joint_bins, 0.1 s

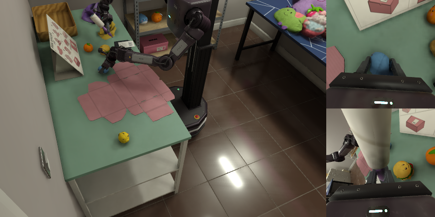R joints 75 76 -94 82 -41 57 -103, 509 -318 941, 18 87 -45, 65 -45 -61, 20. L joints 39 3 -45 65 -36 -49 -134, 623 -87 804, 46 -34 -82, -60 -80 0, 59. Torso joints 721. Base. Camera 849 1379 2015, -29 -59 -75, -92 40 4

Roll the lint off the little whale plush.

125 128 131 134 133 123 133 1 129 129 130 133 122 125 130 133 128 128 128 128
